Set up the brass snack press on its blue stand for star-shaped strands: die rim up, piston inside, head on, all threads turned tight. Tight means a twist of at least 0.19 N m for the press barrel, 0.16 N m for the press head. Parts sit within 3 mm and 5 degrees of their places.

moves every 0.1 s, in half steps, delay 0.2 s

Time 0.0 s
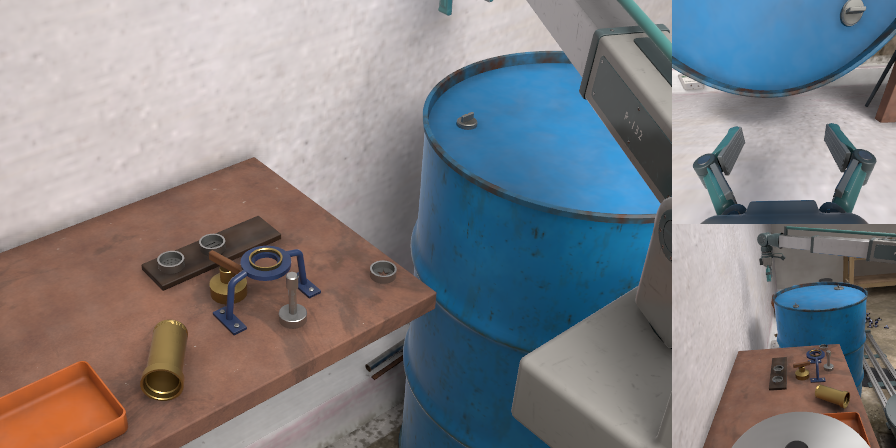C536 R564667657500600500421500439096e569613632

hold
R497504492
R492510477
R482522452
R472532426
R457536402500504500500
R445534385500508500500
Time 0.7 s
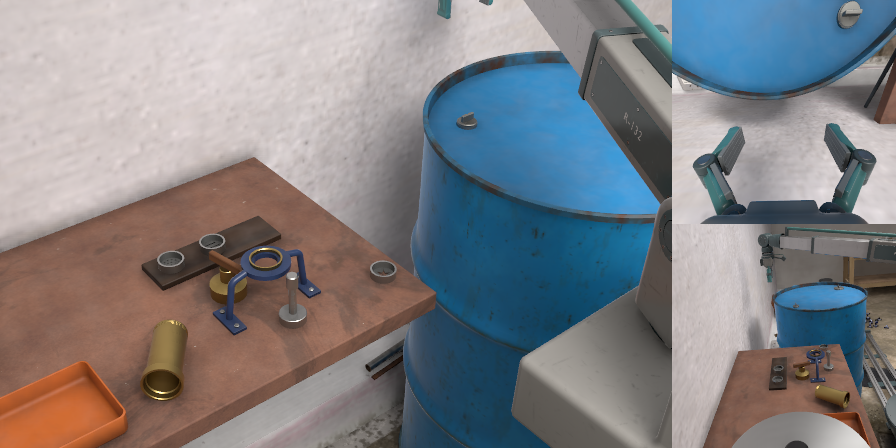C536 R562669652500600500421500439096e567615627

R435528377500514500500
R428526372500518500500
R426524372500520500500
R426522370500520500462
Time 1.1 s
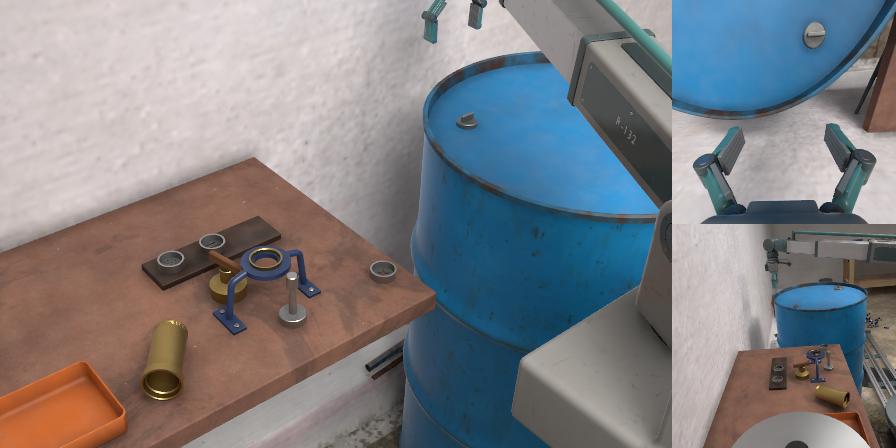C536 R552675632500600500417500444096e559620608

R428522370500520500500
R428522368498520500500
R430524368498520502500
R430526368498520502500
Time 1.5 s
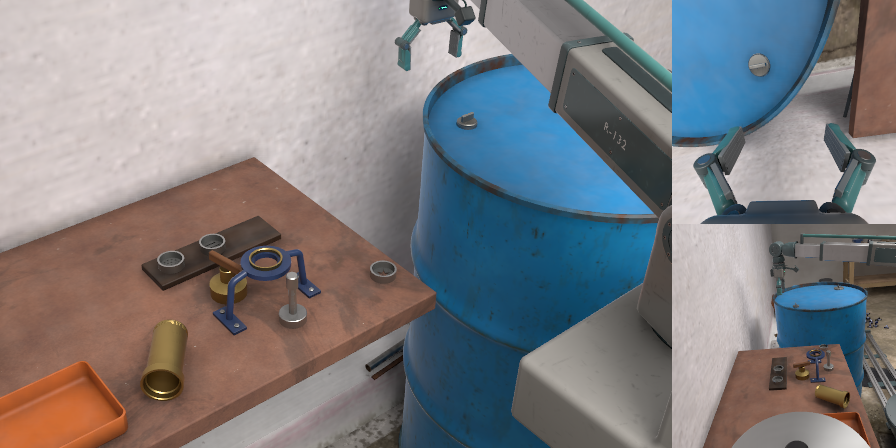C536 R540678611501600500411501454083e549623588

R432528368500520502500
R434532369500520500500
R438536367500520500500
R440538367500520500500
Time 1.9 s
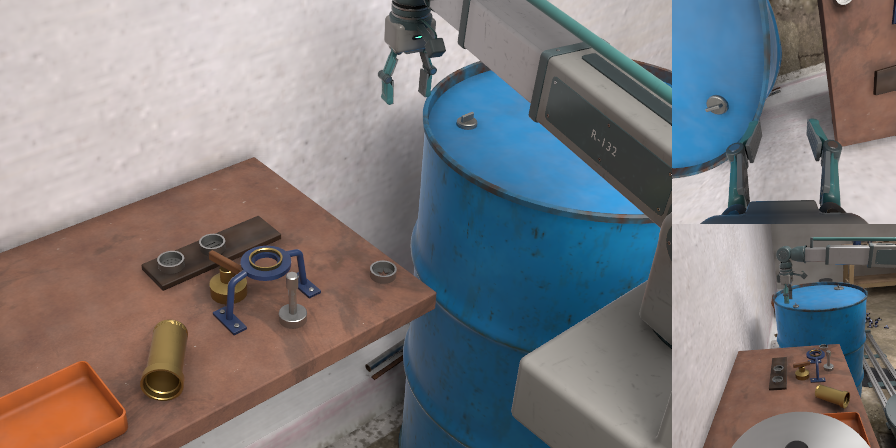C536 R529683590500600500407500464058e540627568

R446544365500520500500
R452548368500520502500
R464560369498520502500
R476572372498520502500
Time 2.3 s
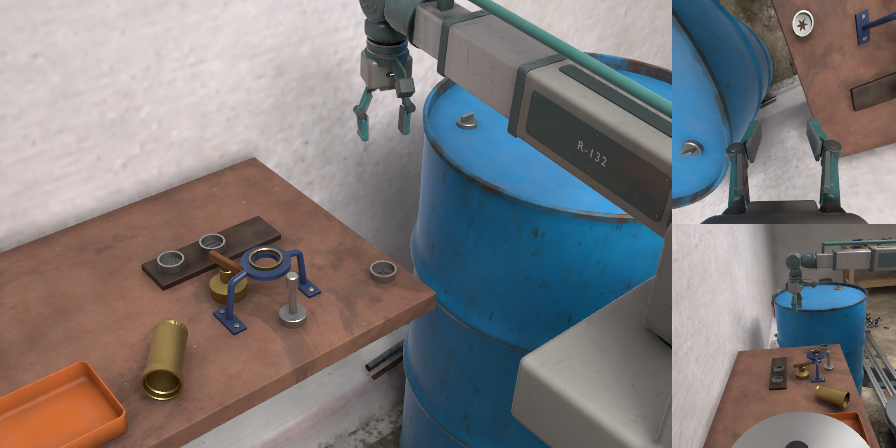C536 R519690569500600501403501474058e534633548

R493584381498520500500
R512598395500520500500
R529604416500518500500
R539606437500516502500
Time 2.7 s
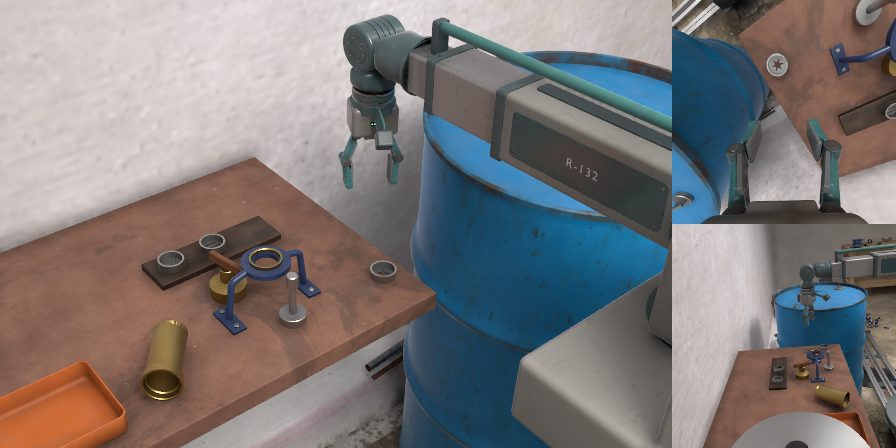C536 R517700551500600500401500484058e533644530

R537592459
R530572476
R517546489
R508526497
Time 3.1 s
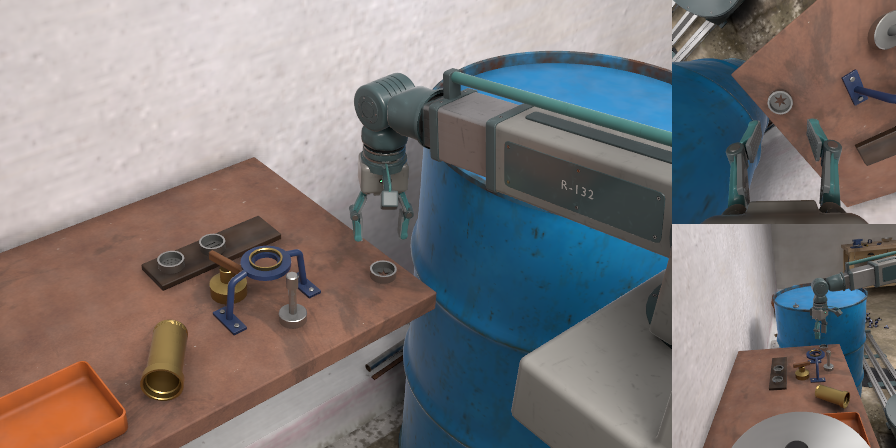C536 R523718541500600500400500492058e539657522

hold
hold
R500502500
hold
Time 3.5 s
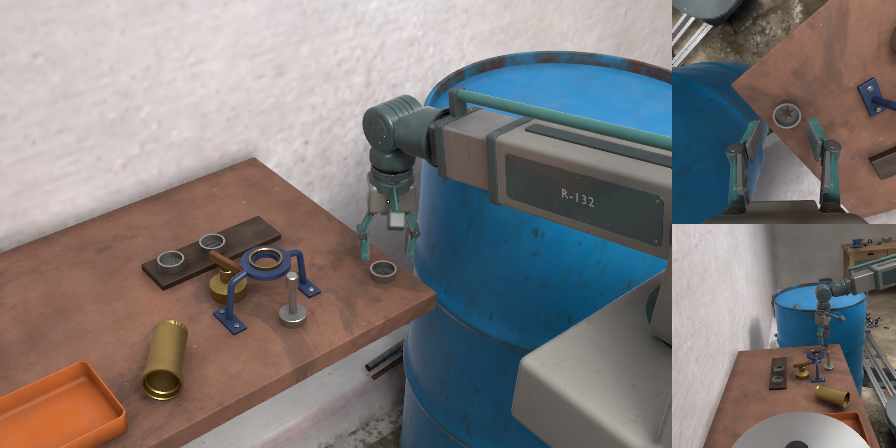C536 R524721540500600500400500493058e540659522

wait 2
R496512498
R492526497
R492536497
R494538498
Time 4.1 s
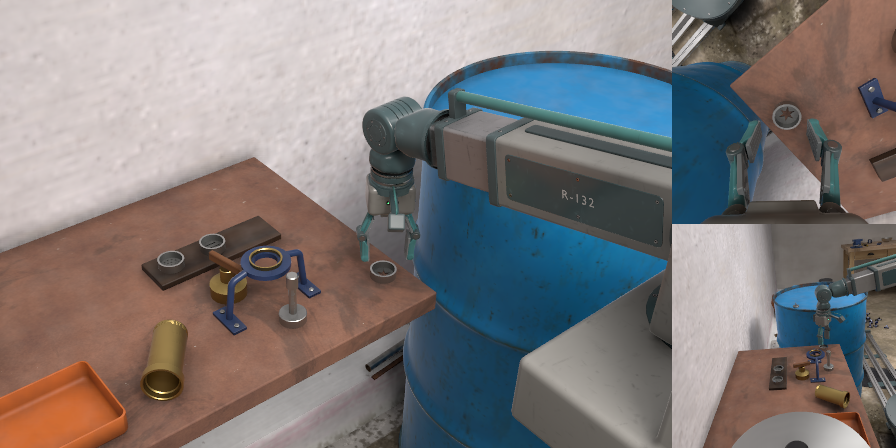C536 R523723540500600500400500493058e539661521

R498530500
R498520500
R500512500
hold
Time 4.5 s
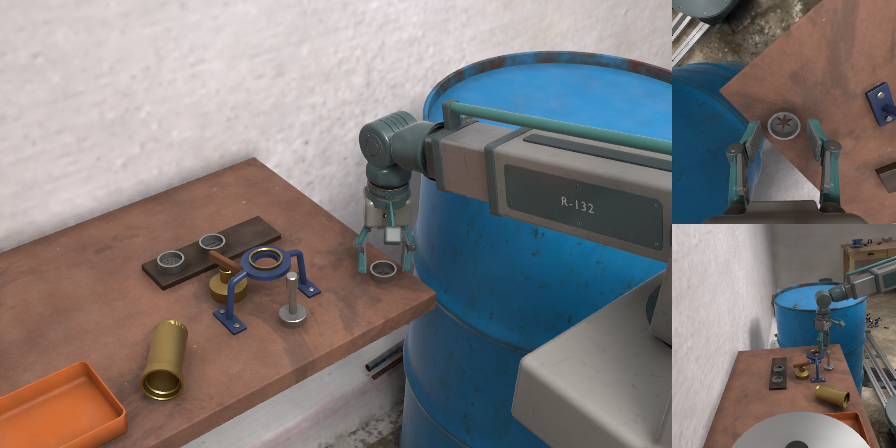C536 R523728540500600500400500493058e539665522

hold
hold
R500500500500500500475
hold
hold
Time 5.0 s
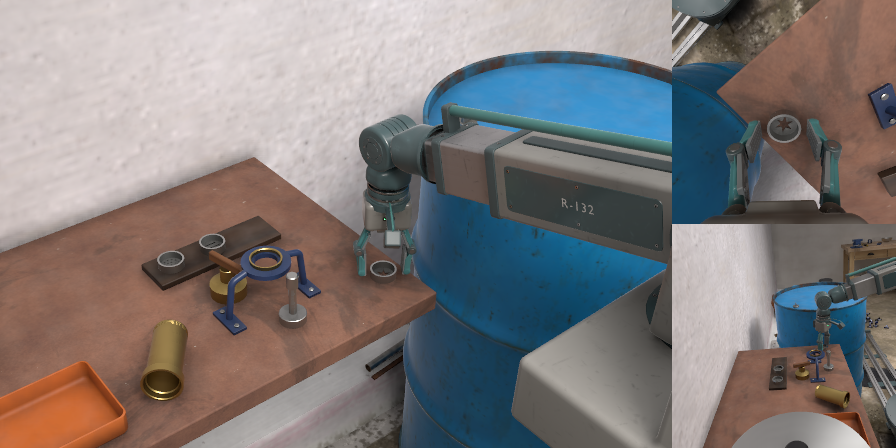C536 R523729540500600500400500493058e539665522

hold
hold
hold
hold
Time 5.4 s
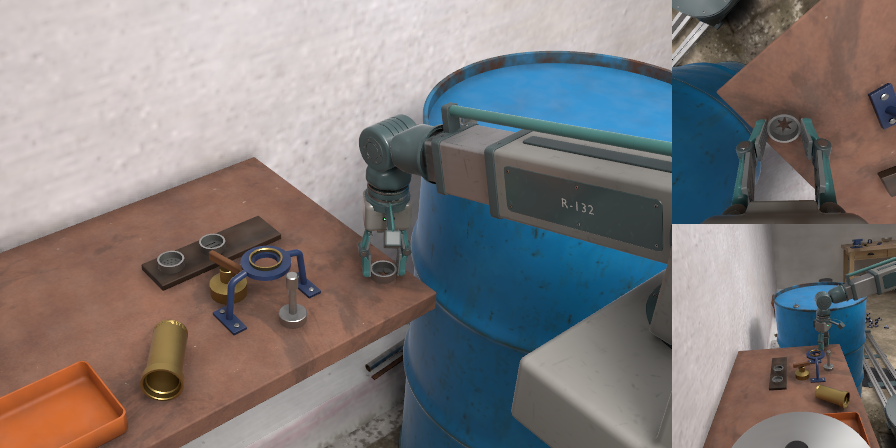C536 R523729540500600500400500493042e539665522

hold
R500498500
R496486498
R490470495
R473446488
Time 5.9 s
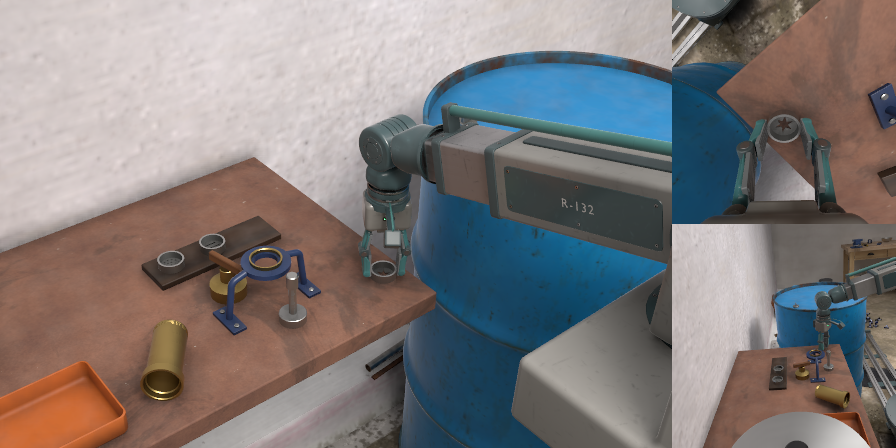C536 R522728540500600500400500493041e539665522

R454426478
R428412466
R411406457
R397408452
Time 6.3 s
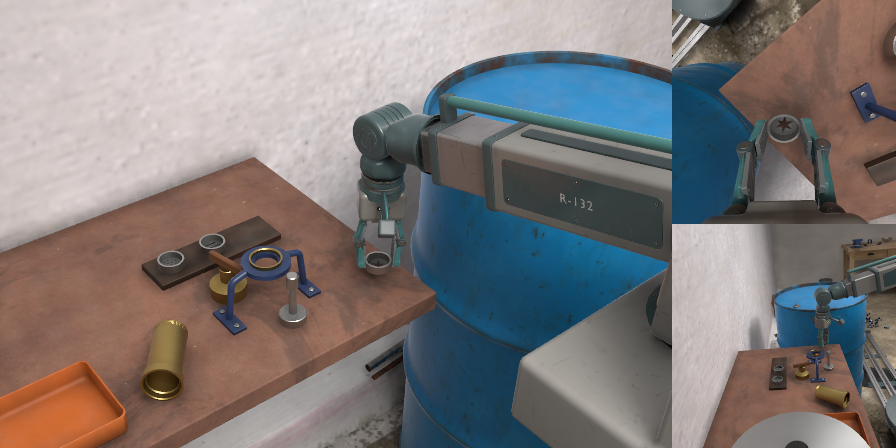C536 R518720538500600500400500493041e533657519

R387416451
R379428451
R373440452
R377456456
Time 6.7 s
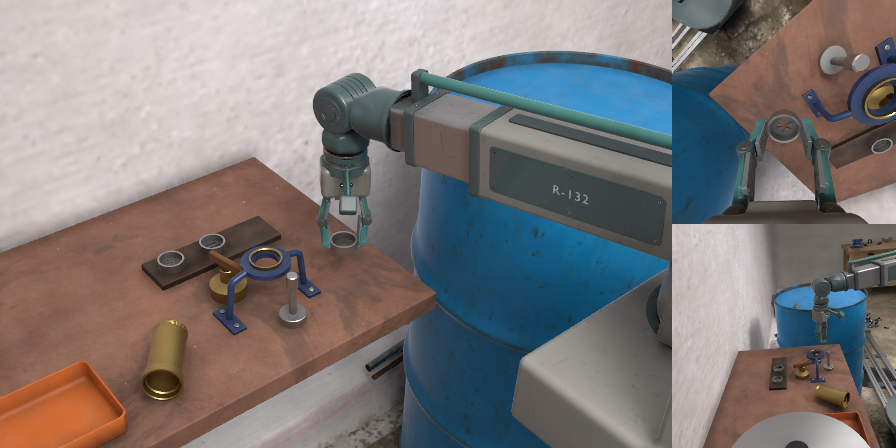C536 R502705531500600500400500493041e518645514

R389470461
R416486471
R443498482
R469504490
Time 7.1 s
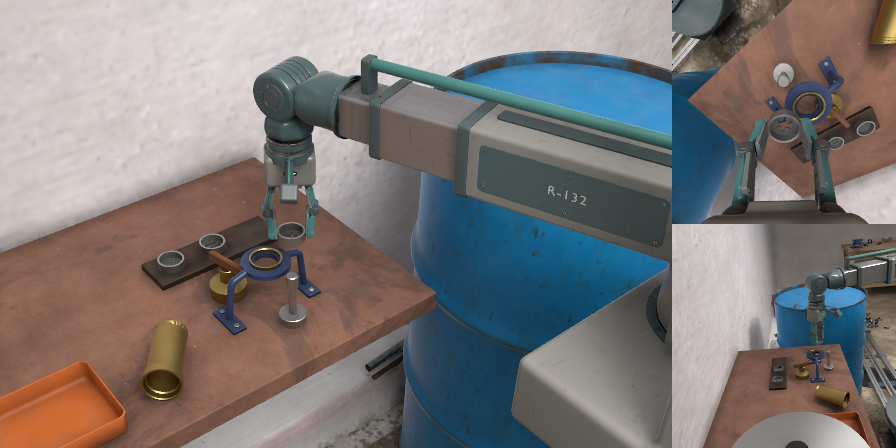C536 R482698524500600500400500492041e502641509

hold
R494504498
hold
hold
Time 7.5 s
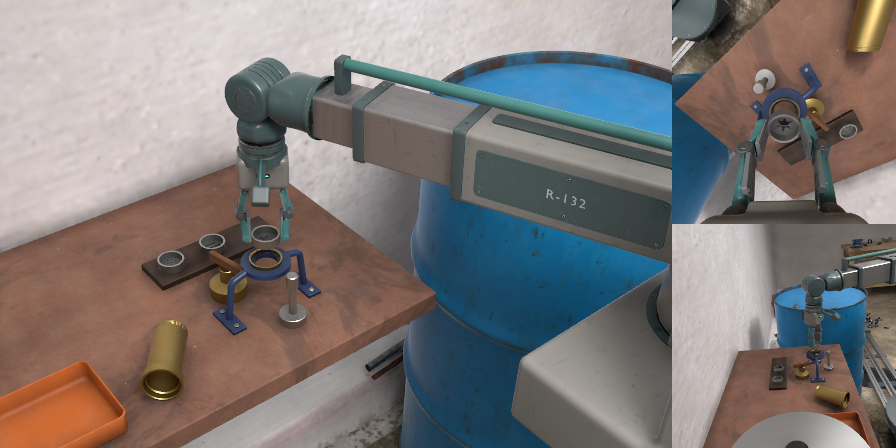C536 R477699522500600500400500493041e498641509

hold
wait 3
R502508500
R502518500
R500528500500500498500
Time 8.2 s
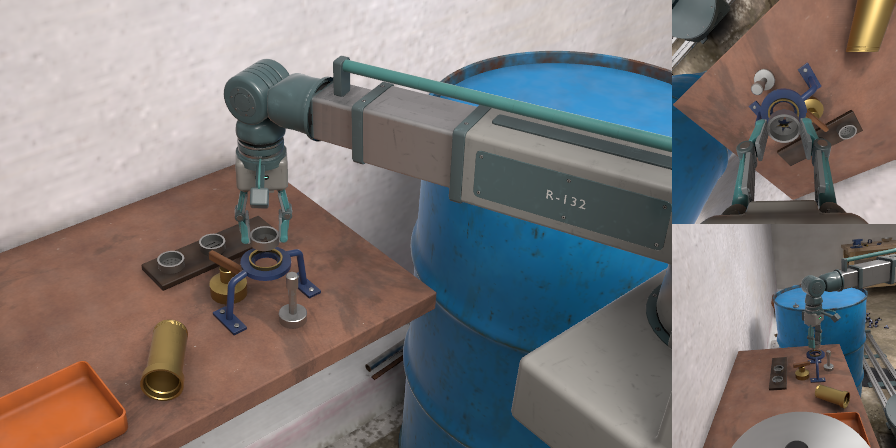C536 R477699522500600500400500493041e498641509

R500530500
R500528500
R500522500
R500518500
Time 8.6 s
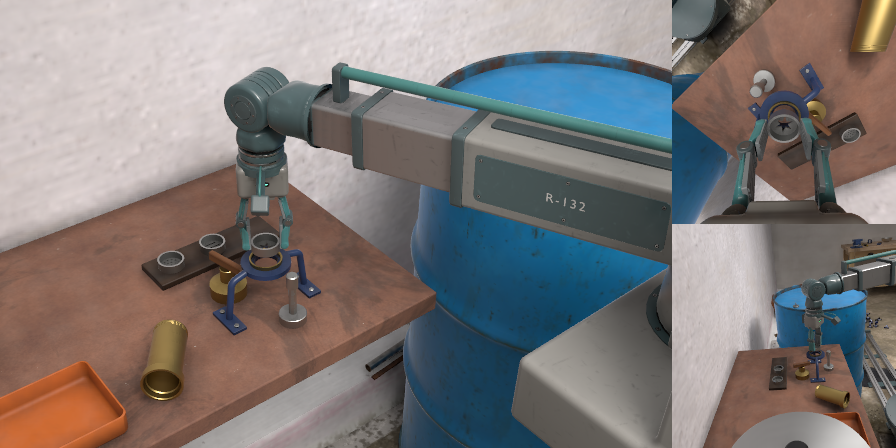C536 R477703522500600500400500493041e498645509

R500516500
R500514500
R500512500
R500508500
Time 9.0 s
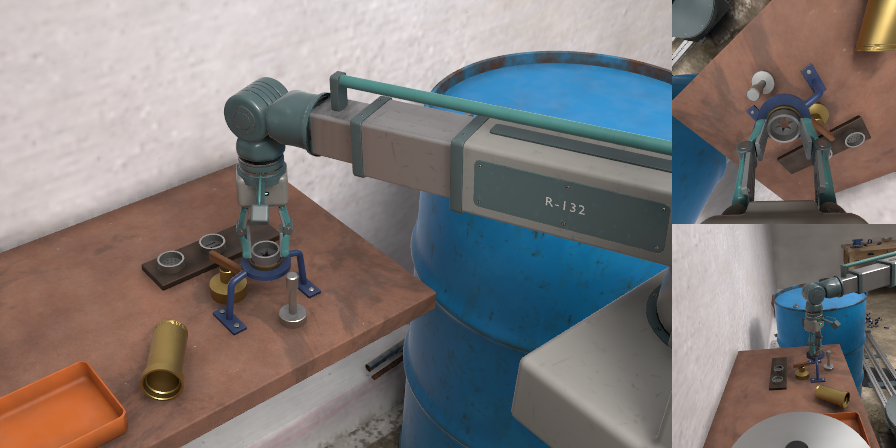C536 R477707522500600500400500493041e498648509

hold
hold
R500502500500500500516
hold
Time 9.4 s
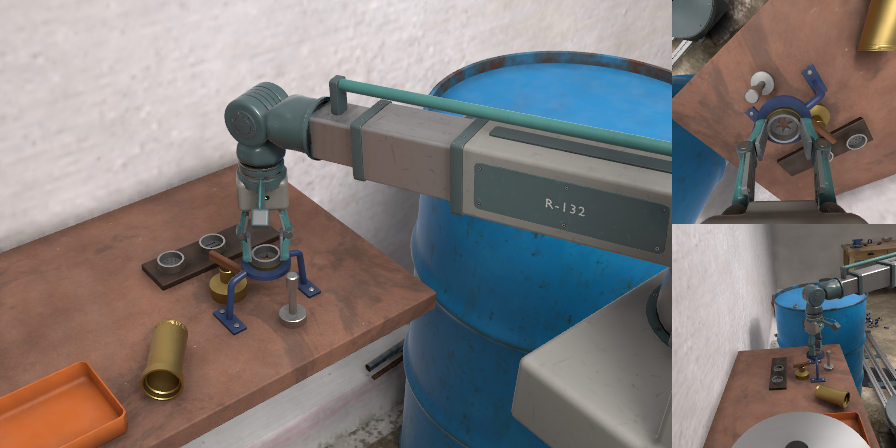C536 R477708522500600500400500493041e498648509

hold
hold
R500498500498500500500
R498490498494500500500
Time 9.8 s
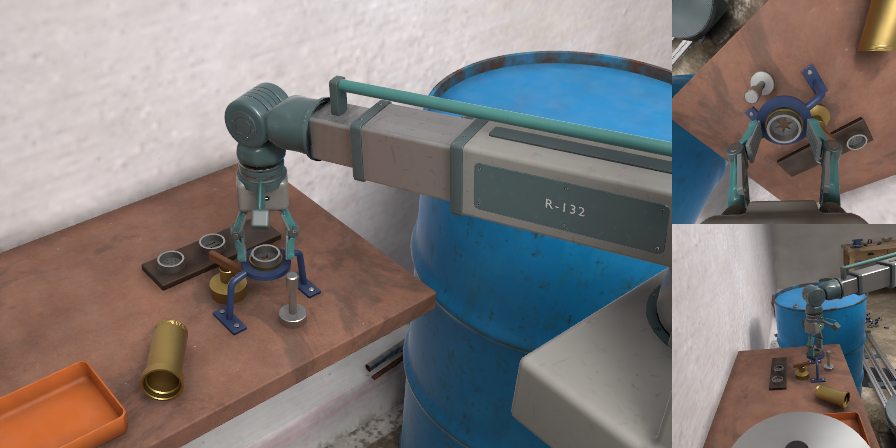C536 R477708522500600500400500493058e498649509

R494478496488500499500
R483468485480502500500
R470464472474502500500
R454472452464502499500
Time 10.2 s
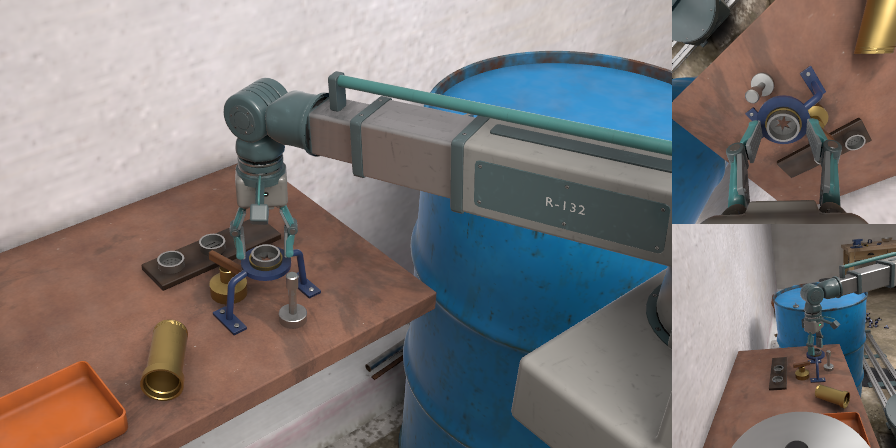C536 R476705521501600495400500493058e497646511

R440484439458502497512
R431502433454502496500
R429516430452502496500
R429532434450502498500
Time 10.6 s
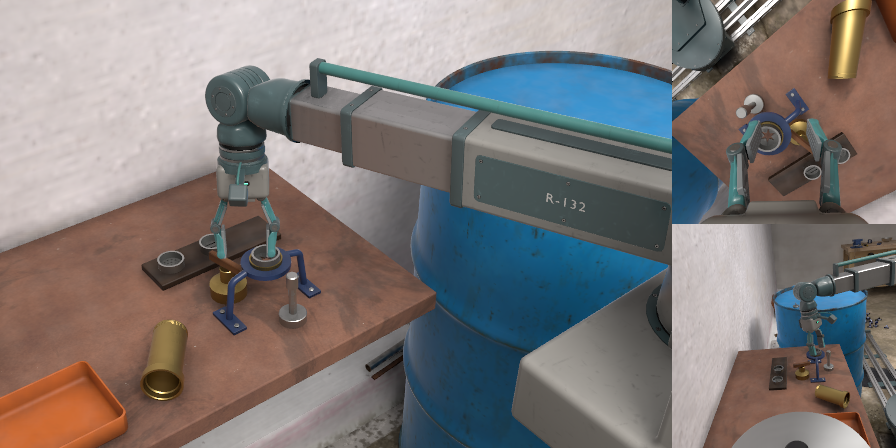C536 R468702513501597474400500494058e488645514

R428542438450502498500
R426542442450502498500
R424540444450502498500
R428536448454502498500
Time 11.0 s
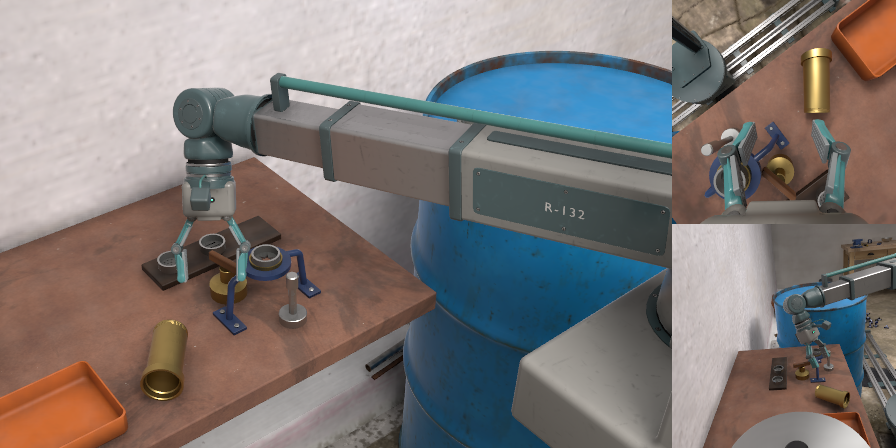C536 R456708503502586449400500495070e476656519

R435532455460502497500
R455526464468500498500
R470520474478500498500
R485514485486500499500
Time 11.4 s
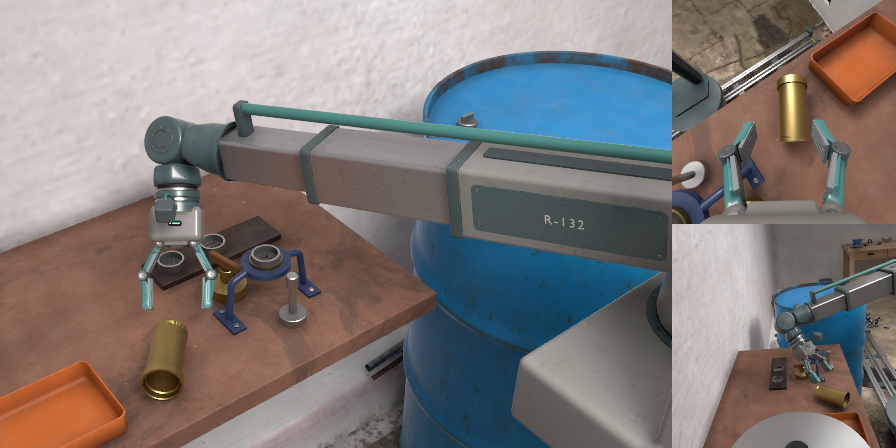C536 R445713495503572431400500496070e465667522

R495510492
hold
hold
hold
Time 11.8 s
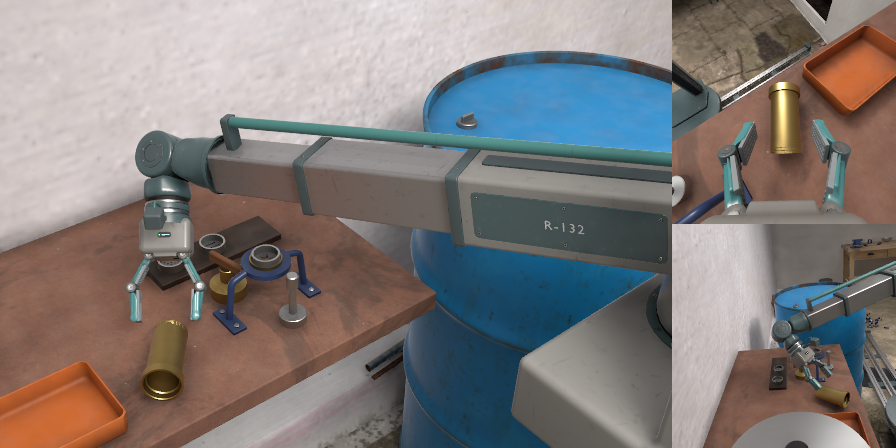C536 R444715493503568426400500496070e463671523

R498512496
R499526490
R500546480
R500560474
R502560472
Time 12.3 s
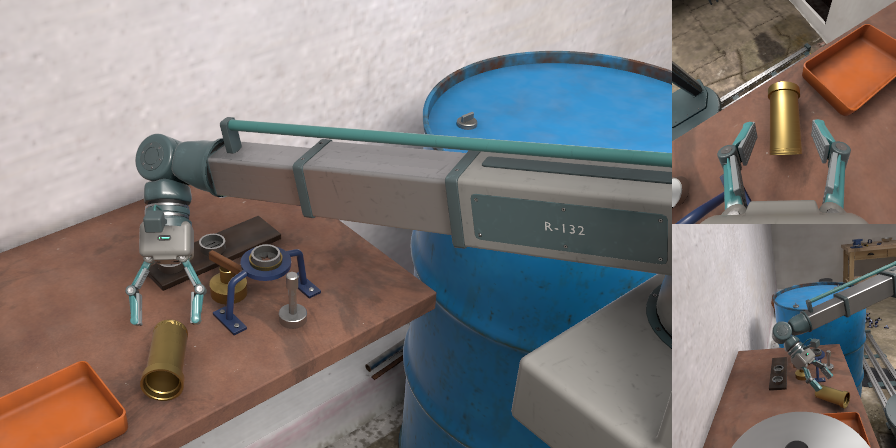C536 R444718492503568426400500496070e463674521

R502550478
R501534484
R501522490
hold
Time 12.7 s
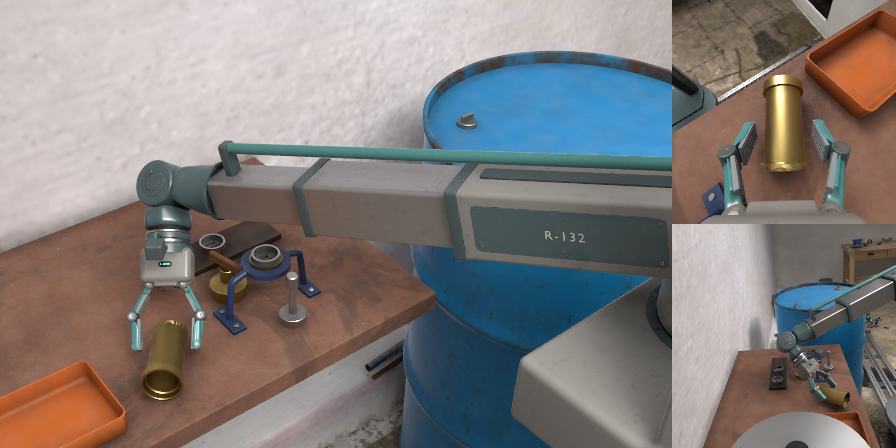C536 R444726488503568426400500496070e463682518

hold
hold
hold
R500500500500500500470
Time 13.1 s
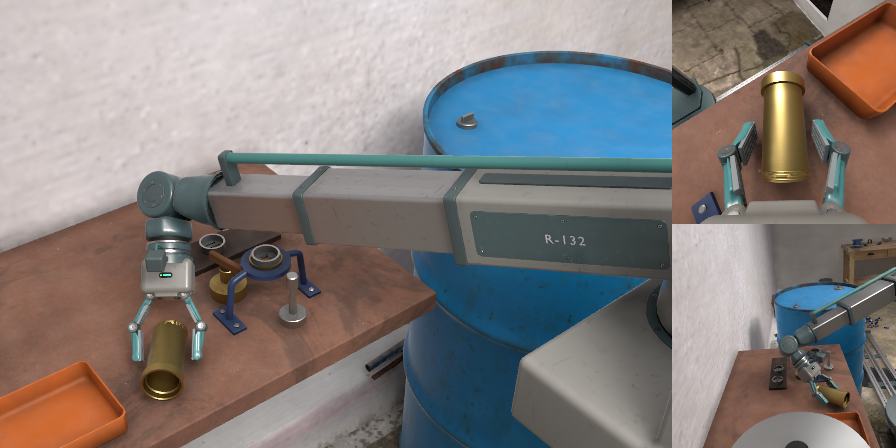C536 R444728487503568427400500496070e463683518

hold
hold
hold
hold
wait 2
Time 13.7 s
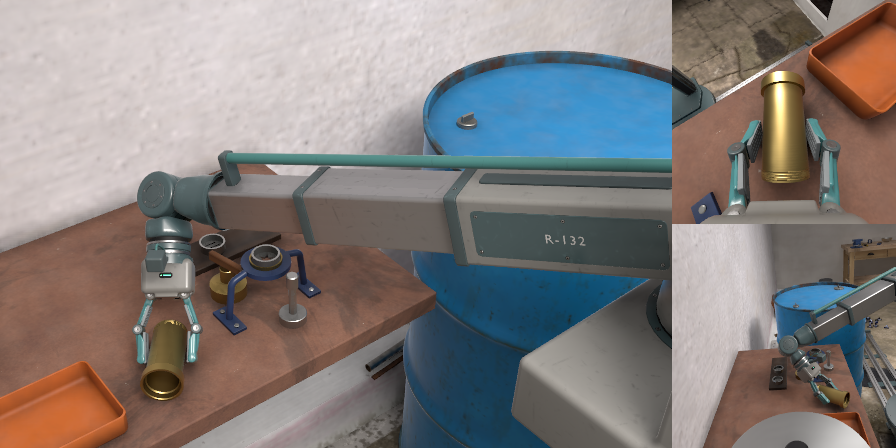C536 R444728487503568426400500496049e463683518

hold
R500496502502498502500
R500490504508498507500
R501478508515496511500
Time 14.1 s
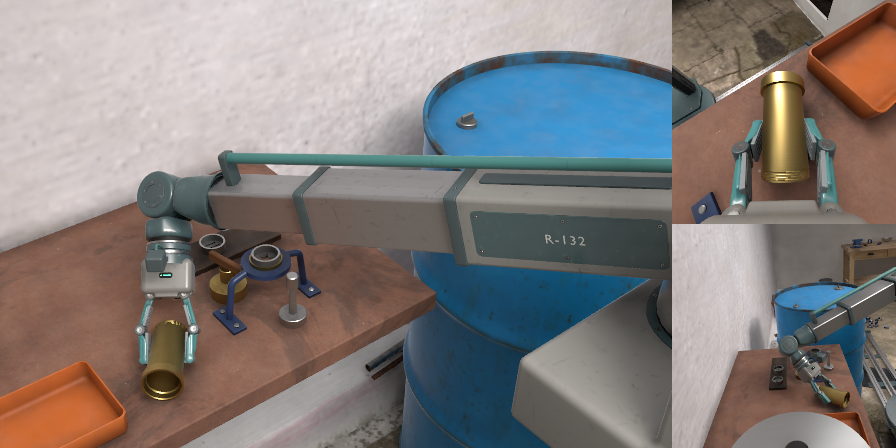C536 R444728487503568426400500496049e463683518

R505462512523496516500
R511454519531494520500
R518448523534492525500
R524446528538490527500
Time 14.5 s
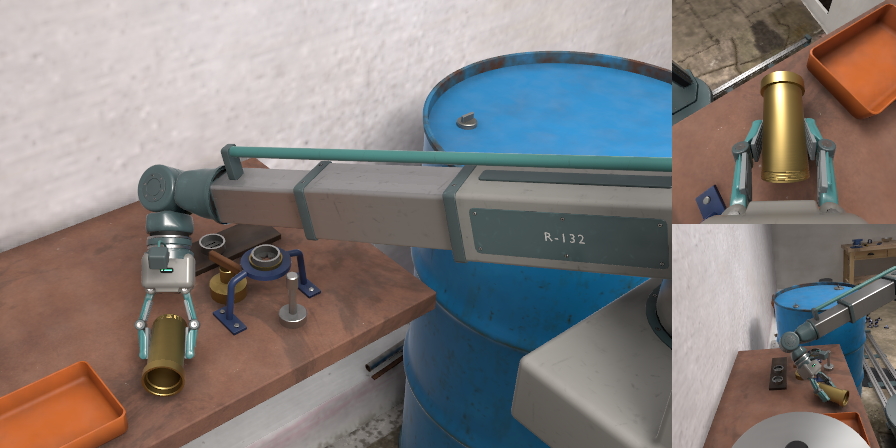C536 R444724489499576435400493493049e466675515

R532450531540488527500
R536452533542488525500
R539456535542488525500
R539456535542488523500
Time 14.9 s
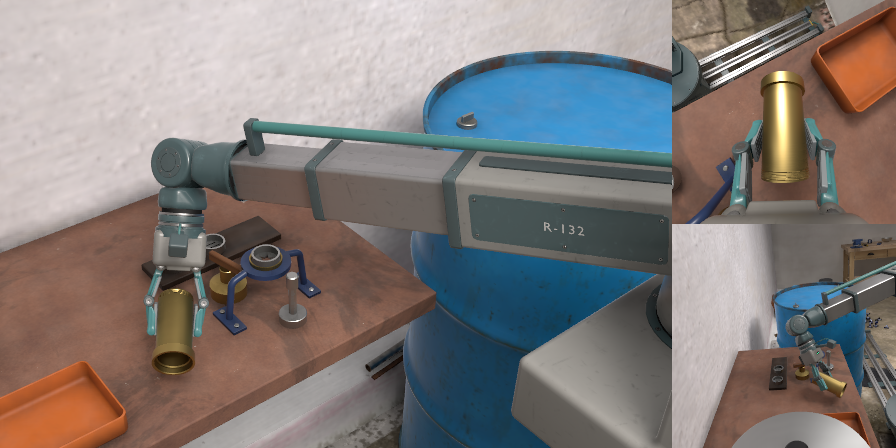C536 R448717493492586450403482486049e476662509

R539456535542488523500
R538452533544486521500
R538452533544486521500
R536450533545486519500
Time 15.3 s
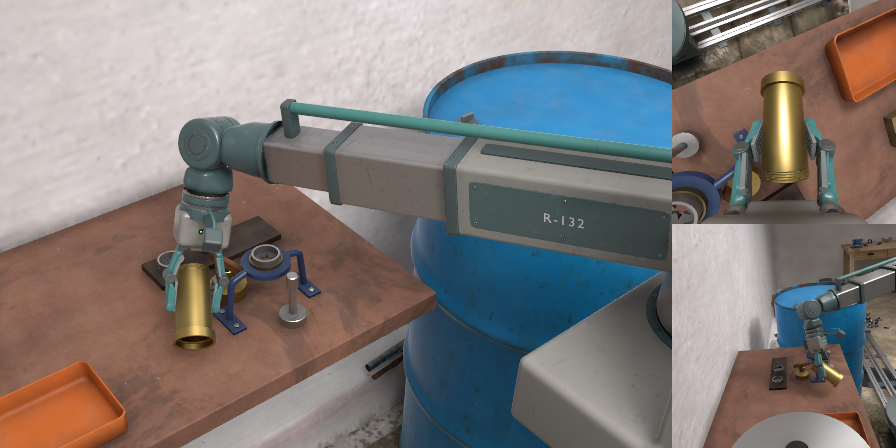C536 R455709499481595473407474472049e488652503

R536448533545486519500
R534448533547488518500
R534448533547488518500
R533448535547488516500
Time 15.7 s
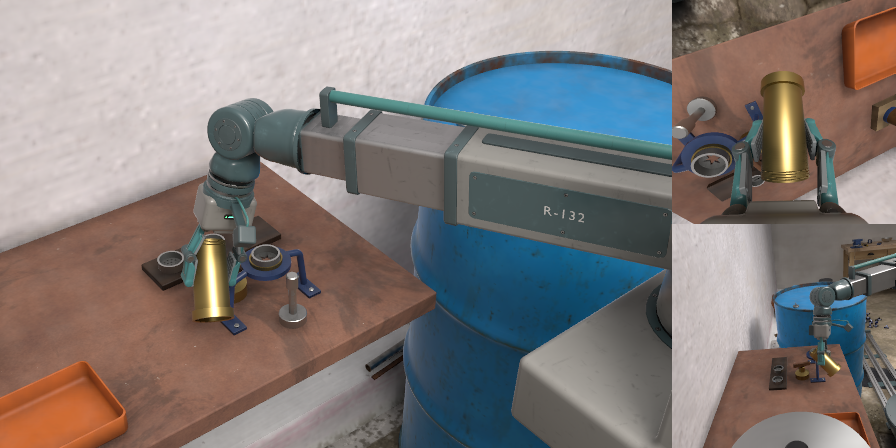C536 R460702504473596493412473460049e499645496

R535450535547486516500
R535450537547486514500
R537454539547488514500
R539458543547488512500
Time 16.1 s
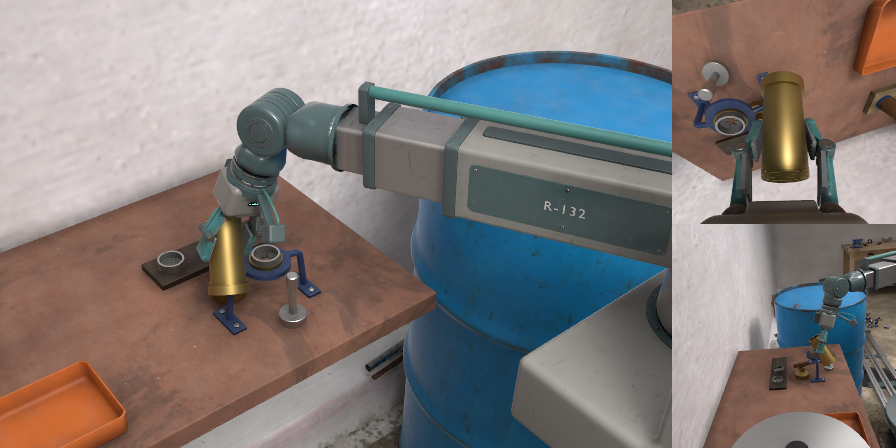C536 R465694509465592515418477447049e509640489

R541464545549490512500
R541474547547490510500
R539486545546492508500
R531498536538492507500
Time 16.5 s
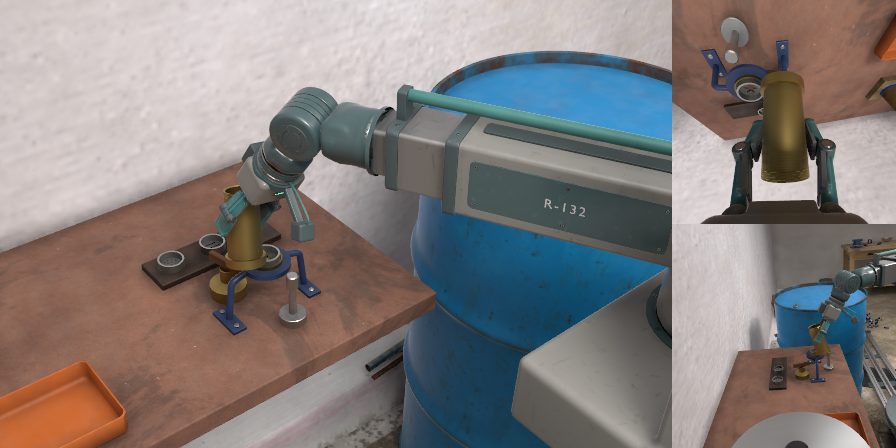C536 R472688516457583536423488438049e520640484

R520504524528494504500
R511508513518496503500
hold
R502504502
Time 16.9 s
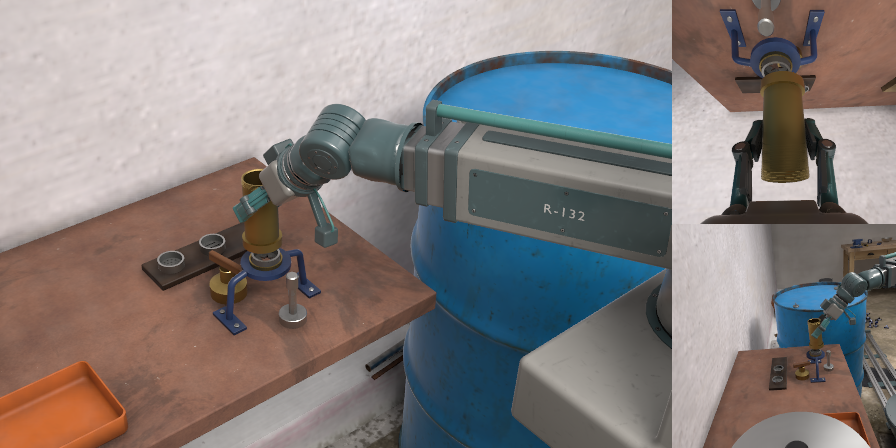C536 R476687522453572551426499433049e526644482

R502502500502500500500
hold
hold
hold
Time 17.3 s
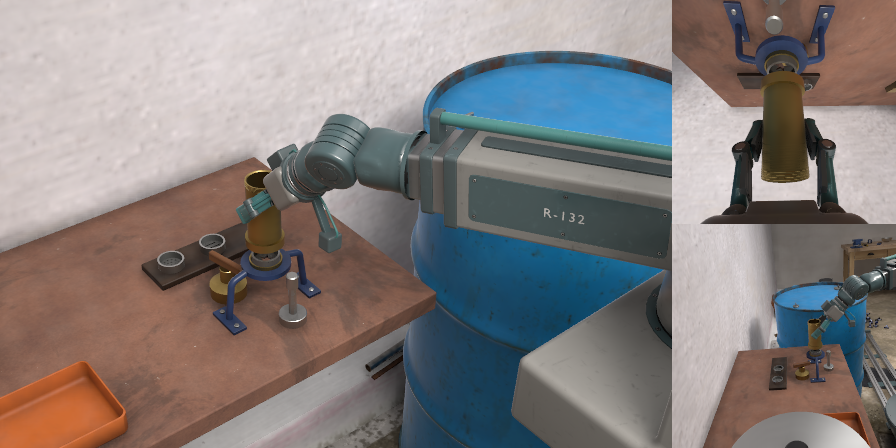C536 R477688523452571552426500433049e526645482

R500504500
R500512500
R500518500
R500520498
R500518498
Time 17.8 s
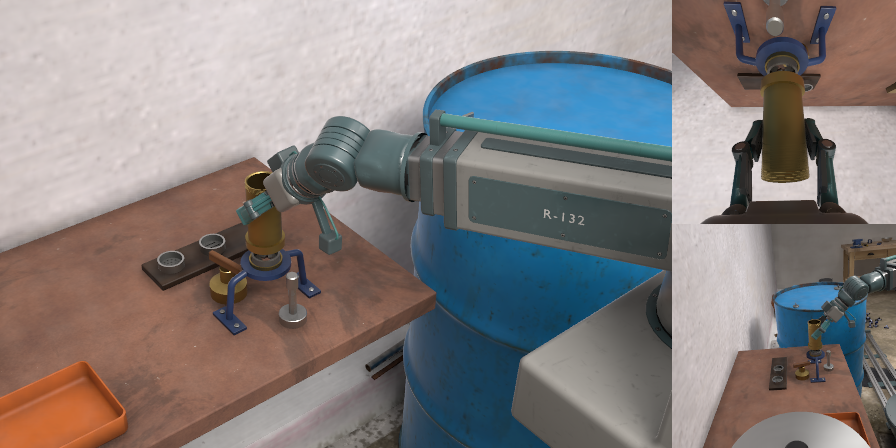C536 R477690523452571552426500433049e526647482

R500514498
R500514500
R500514500
R500514500
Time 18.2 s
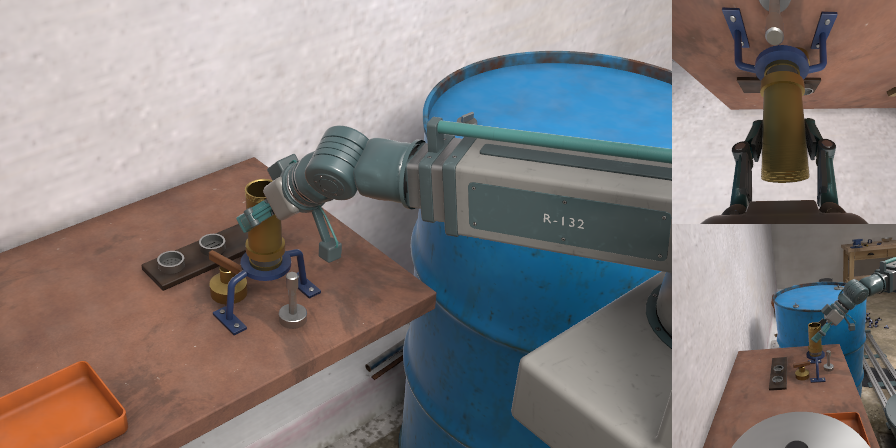C536 R477692522452571552426500433049e526649482

R502514500
R502512500
R502510500502502500500
R500508500502516500500
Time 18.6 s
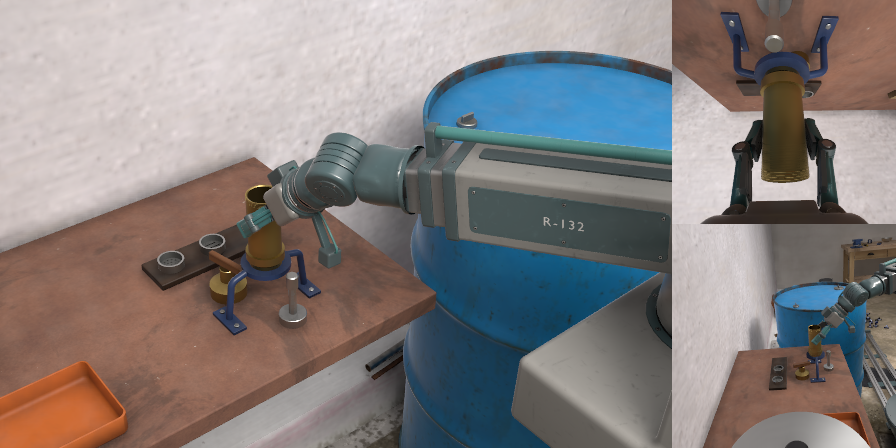C536 R477695523452571552426500433049e526651482

R500504498500530500500
R502502500500542500500
R502502500500546500500
R502502500500536500500
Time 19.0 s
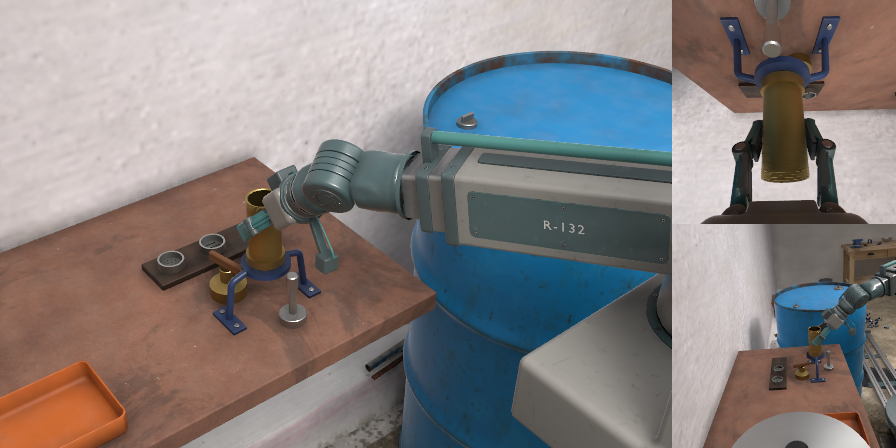C536 R477696523457570557420500440049e523652479

R500502500500524500500
hold
hold
hold
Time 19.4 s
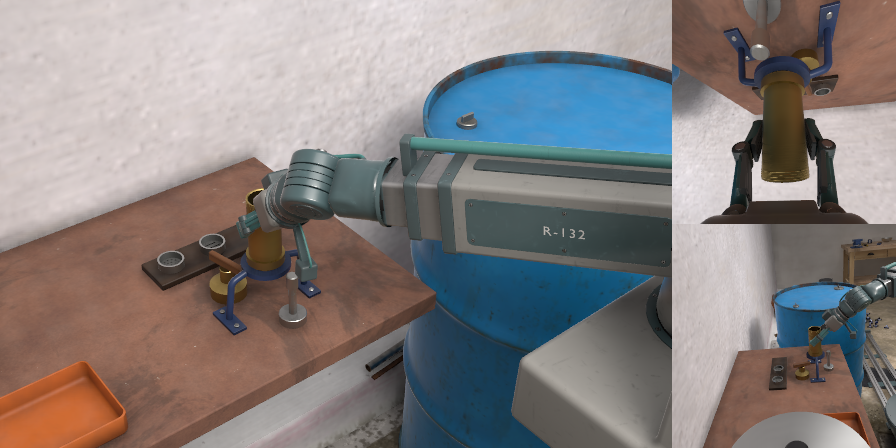C536 R477696523468570564410500456049e517652477

hold
R500502500500500500516
hold
hold
hold
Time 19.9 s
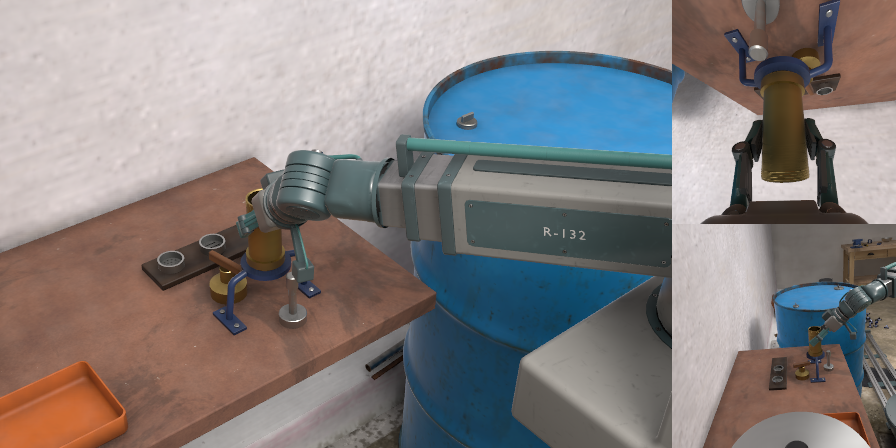C536 R477696523469570564410500457050e517652477

hold
hold
hold
R500498500492500495500
R500496500485500491500
